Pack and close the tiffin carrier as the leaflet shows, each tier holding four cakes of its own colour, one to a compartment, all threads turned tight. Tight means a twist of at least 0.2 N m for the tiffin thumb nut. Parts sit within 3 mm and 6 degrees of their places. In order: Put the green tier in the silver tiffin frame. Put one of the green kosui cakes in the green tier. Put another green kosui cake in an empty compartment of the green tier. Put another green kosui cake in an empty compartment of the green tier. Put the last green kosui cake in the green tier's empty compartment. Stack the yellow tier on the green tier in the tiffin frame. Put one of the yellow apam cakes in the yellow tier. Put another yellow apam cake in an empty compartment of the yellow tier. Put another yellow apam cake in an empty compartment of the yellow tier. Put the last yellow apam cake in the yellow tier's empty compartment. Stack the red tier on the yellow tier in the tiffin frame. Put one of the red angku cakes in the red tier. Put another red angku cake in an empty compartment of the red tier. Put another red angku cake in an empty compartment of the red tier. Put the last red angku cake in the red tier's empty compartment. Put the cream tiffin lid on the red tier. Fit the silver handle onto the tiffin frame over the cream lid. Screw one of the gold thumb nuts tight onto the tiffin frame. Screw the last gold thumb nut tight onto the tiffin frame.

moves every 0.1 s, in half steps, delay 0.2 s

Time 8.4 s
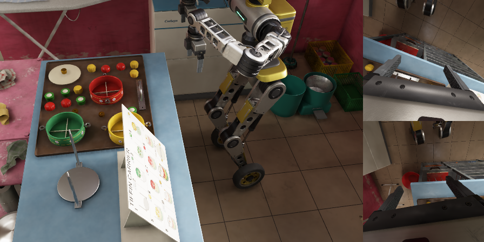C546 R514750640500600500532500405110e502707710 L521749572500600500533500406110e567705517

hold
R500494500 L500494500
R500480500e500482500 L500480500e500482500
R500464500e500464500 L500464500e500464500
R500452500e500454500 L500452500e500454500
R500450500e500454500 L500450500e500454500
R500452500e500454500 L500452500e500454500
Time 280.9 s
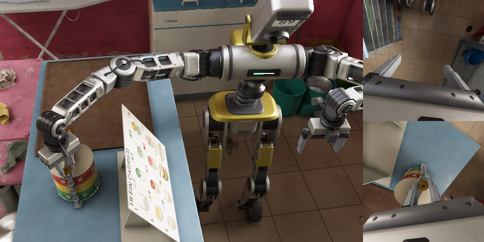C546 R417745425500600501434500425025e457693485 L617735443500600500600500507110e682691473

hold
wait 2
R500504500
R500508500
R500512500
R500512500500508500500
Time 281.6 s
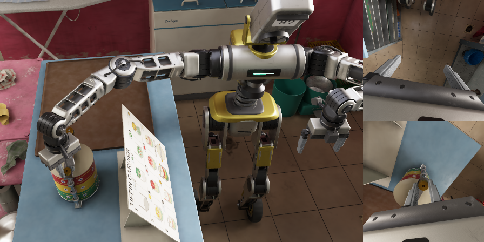C546 R417747425500600501434500425025e457693485 L617735443500600500600500507110e682691473

R500508500500544500500
R500506500500582500500
R500506500500602500500
R502506499500606500500
R502506499502606499500
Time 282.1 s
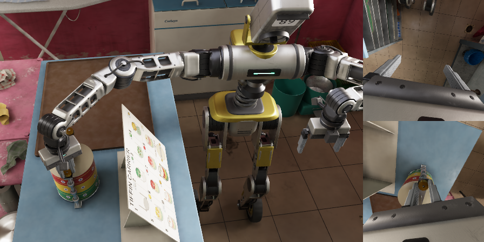C546 R417748426500600500415500448025e457693485 L617735443500600500600500507110e682691473

R502506499502608499500
R500506500502608499500
R502506499500608500500
R502506499501608502500e496504500
R502506499502608499500
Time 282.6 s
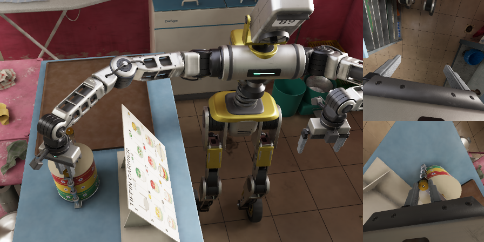C546 R417748426500600501409500541025e458692485 L617735443500600500600500507110e682691473

R502506499502606499500
R502506499502606499500
R502504499502606499500
R502504499502608499500
R502504499500608500500
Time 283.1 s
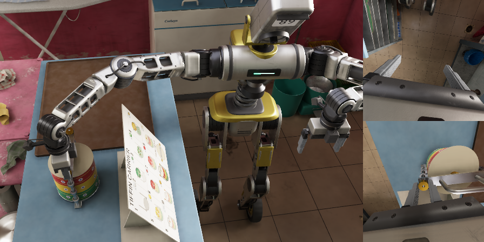C546 R417748426500600501482499598025e458692484 L617735443500600500600500507110e682691473

R502504499500608500500
R502504499502608499500e500502496
R502504499502608499500
R502504499502606499500
R502504499502606499500
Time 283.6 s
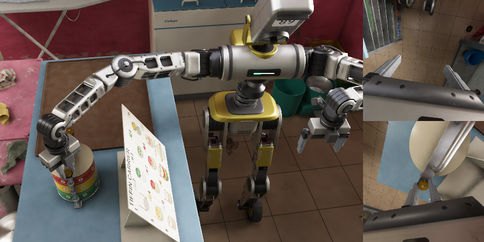C546 R417748426501600501572499570025e458691484 L617735443500600500600500507110e682691473

R502504499500608500500
R502504499500600500500
R502504499500564500500
R502504499502526499500
hold
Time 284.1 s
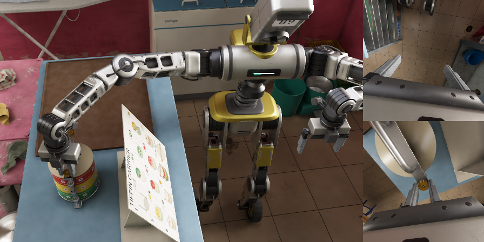C546 R417748426501600500598499482025e458689484 L617735443500600500600500507110e682691473

hold
R502504499500500500510
hold
hold
R500500500
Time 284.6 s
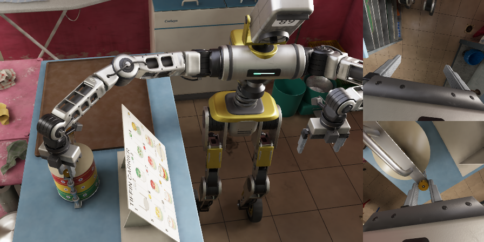C546 R417749425501600501596500471035e459689484 L617735443500600500600500507110e682691473

hold
R500496500
R499494503499492498500
R499494503499456498500e498506505
R501498502500416500500
R500502500500396500500
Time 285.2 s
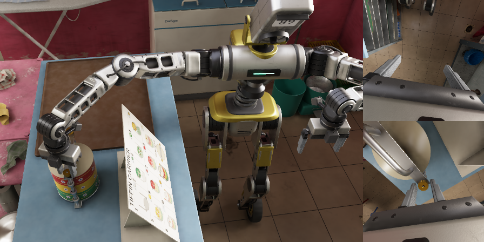C546 R417748426501600500597499477035e459689484 L617735443500600500600500507110e682691473

R500500500500392500500
R500500500500392500500
R500500500499390498500
R500500500499390498500
R499500498498392501500
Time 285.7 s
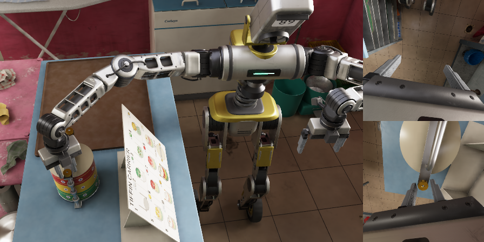C546 R417748426501600501576498565035e458690484 L617735443500600500600500507110e682691473

R500500500498392501500e493508509
R500500500500392500500
R498500501500392500500
R500500500499392498500
R500500500499392498500
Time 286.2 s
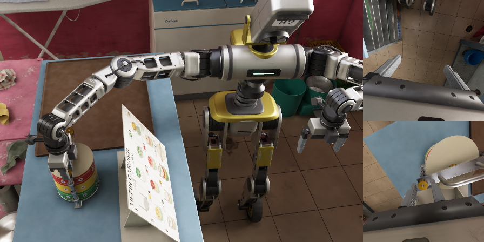C546 R417748426500600502486498599035e458692485 L617735443500600500600500507110e682691473

R500500500500392500500
R500500500498390501500
R500500500499390498500
R500500500499392498500
R499500498500392500500e497510503
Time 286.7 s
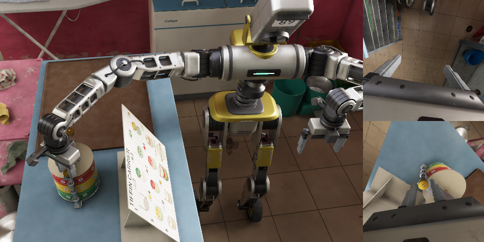C546 R417748426500600501409499542035e457692485 L617735443500600500600500507110e682691473

R500500500498392501500
R500502500500392500500
R500500500499392498500
R500500500499390498500
R500500500499390498500
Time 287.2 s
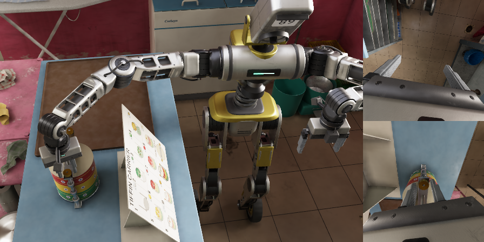C546 R417748426500600501415500447035e456693486 L617735443500600500600500507110e682691473

R500500500498392501500
R502500499498392501500
R500500500500392500500
R500500500500392500500
R499500498498398501500
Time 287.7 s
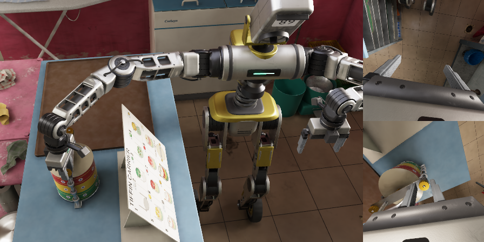C546 R417748426500600500498500400035e456693487 L617735443500600500600500507110e682691473

R500500500498434501500
hold
hold
R500500500500500500465
hold
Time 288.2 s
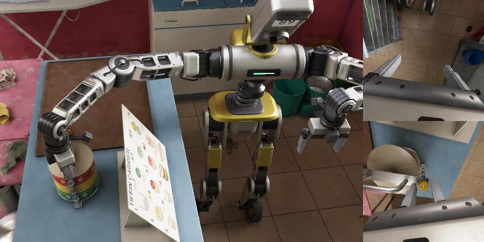C546 R417748426500600499554499416035e456693487 L617735443500600500600500507110e682691473

hold
hold
R500500500500508500500
R500500500500546500500
R500500500502586499500
R500500500502606499500
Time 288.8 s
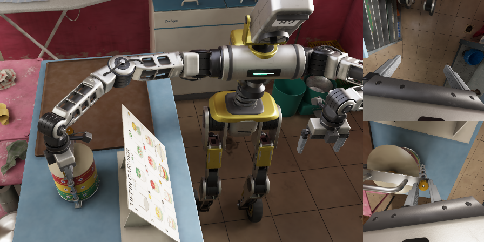C546 R417748426500600499552499415025e456693487 L617735443500600500600500507110e682691473

R498500501500608500500
R498500501500608500500
R498500501500610500500
R499500503500612500500e498502505
R499500503500610500500
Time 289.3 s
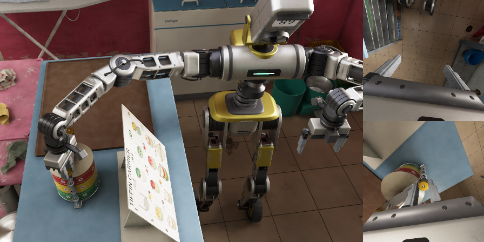C546 R417748425500600499467499406025e457692486 L617735443500600500600500507110e682691473

R499500503500610500500
R499500503500610500500
R499500503502610499500
R501500504502610499500
R501500504502610499500
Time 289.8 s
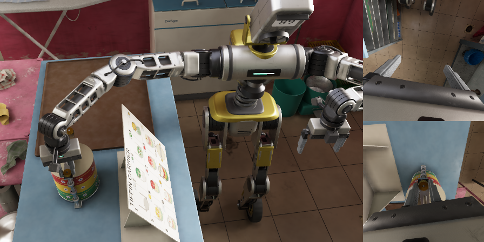C546 R417748425499600499402499478025e457691486 L617735443500600500600500507110e682691473

R501500504500610500500e498500501
R501500504500610500500
R501500504501610497500
R501500504501610497500
R501500502502610499500
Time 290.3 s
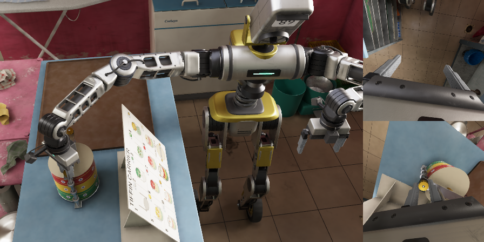C546 R417748425499600500429499571025e457691486 L617735443500600500600500507110e682691473

R501500502502608499500
R503500501500610500500
R503500501500610500500e497500503
R503500501500610500500
R503500501499610498500
